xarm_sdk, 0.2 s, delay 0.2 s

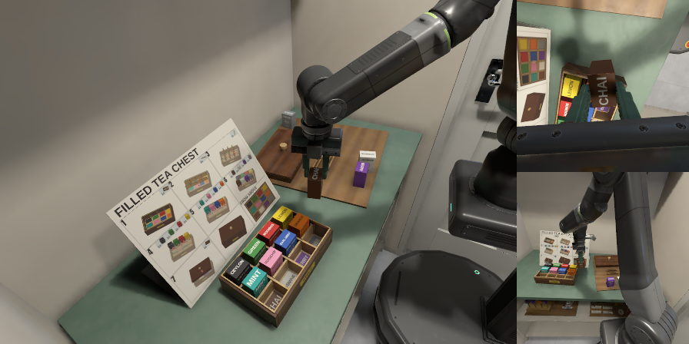R 511 226 194, 0 0 -100, -98 -19 0, 33. Base. Camera 348 755 667, 41 -65 -64, -89 -45 -11
arm.set_servo_cartesian([511.1, 226.3, 194.3, -179.9, -0.2, -79.1])
arm.set_gripper_position(255)
base.move(0.0, 0.0, 0.0)

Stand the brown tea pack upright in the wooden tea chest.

arm.set_servo_cartesian([513.8, 346.2, 186.7, -179.9, 0.3, -88.5])
arm.set_gripper_position(181)
